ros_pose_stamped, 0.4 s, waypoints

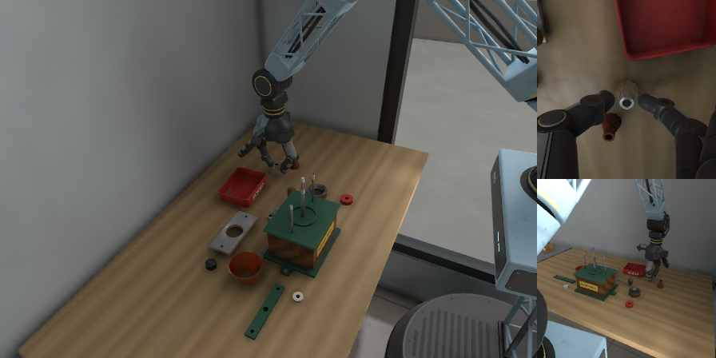R 738 -124 39, 1 0 -100, 96 -29 1, 30, tips 0 -28 176, 30 119 162, 0 25 178, -30 125 157. Camera 366 763 767, 32 -70 -63, -93 -37 -6
pose: {position: {x: 0.7383, y: -0.1245, z: 0.0389}, orientation: {x: 0.804, y: 0.594, z: 0.002, w: 0.002}}
gripper: {position: 0.0297}
thumb: {thumb_x: 0.0000, thumb_y: -0.0275, thumb_z: 0.1757}
index: {index_x: 0.0303, index_y: 0.1188, index_z: 0.1623}
middle: {middle_x: 0.0000, middle_y: 0.0255, middle_z: 0.1778}
ring: {ring_x: -0.0303, ring_y: 0.1249, ring_z: 0.1569}

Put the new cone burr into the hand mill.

pose: {position: {x: 0.7380, y: -0.1238, z: 0.0375}, orientation: {x: 0.804, y: 0.594, z: 0.002, w: 0.002}}
gripper: {position: 0.0209}
thumb: {thumb_x: 0.0000, thumb_y: -0.0225, thumb_z: 0.1757}
index: {index_x: 0.0303, index_y: 0.1248, index_z: 0.1573}
middle: {middle_x: 0.0000, middle_y: 0.0215, middle_z: 0.1778}
ring: {ring_x: -0.0303, ring_y: 0.1248, ring_z: 0.1570}
